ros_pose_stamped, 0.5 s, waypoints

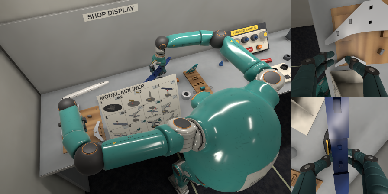R 522 34 120, 7 7 -100, 90 43 9, 20, tips 0 -18 143, 12 19 145, -12 19 145. L 358 575 101, -5 2 -100, 94 -33 -6, 25, tips 0 22 145, 12 -21 147, -12 -21 147. Base. Camera -156 474 930, 54 -28 -80, -49 -87 -3
right_pose: {position: {x: 0.5221, y: 0.0336, z: 0.1195}, orientation: {x: 0.532, y: 0.846, z: 0.045, w: 0.010}}
right_gripper: {position: 0.0196}
right_thumb: {thumb_x: 0.0000, thumb_y: -0.0178, thumb_z: 0.1432}
right_index: {index_x: 0.0115, index_y: 0.0190, index_z: 0.1452}
right_middle: {middle_x: -0.0115, middle_y: 0.0187, middle_z: 0.1452}
left_pose: {position: {x: 0.3579, y: 0.5751, z: 0.1005}, orientation: {x: -0.816, y: -0.577, z: 0.015, w: 0.024}}
left_gripper: {position: 0.0255}
left_thumb: {thumb_x: 0.0000, thumb_y: 0.0219, thumb_z: 0.1454}
left_index: {index_x: 0.0115, index_y: -0.0207, index_z: 0.1467}
left_middle: {middle_x: -0.0115, middle_y: -0.0207, middle_z: 0.1467}
base: {forward: 0.0000, left: 0.0000, turn_left: 0.000}

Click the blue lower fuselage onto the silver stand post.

right_pose: {position: {x: 0.5232, y: 0.0340, z: 0.1123}, orientation: {x: 0.532, y: 0.846, z: 0.045, w: 0.010}}
right_gripper: {position: 0.0049}
right_thumb: {thumb_x: 0.0000, thumb_y: 0.0116, thumb_z: 0.1279}
right_index: {index_x: 0.0115, index_y: -0.0085, index_z: 0.1323}
right_middle: {middle_x: -0.0115, middle_y: -0.0083, middle_z: 0.1332}
left_pose: {position: {x: 0.3587, y: 0.5752, z: 0.1002}, orientation: {x: -0.816, y: -0.577, z: 0.015, w: 0.024}}
left_gripper: {position: 0.0254}
left_thumb: {thumb_x: 0.0000, thumb_y: 0.0216, thumb_z: 0.1461}
left_index: {index_x: 0.0115, index_y: -0.0210, index_z: 0.1470}
left_middle: {middle_x: -0.0115, middle_y: -0.0210, middle_z: 0.1470}
base: {forward: -0.0001, left: 0.0002, turn_left: 0.000}
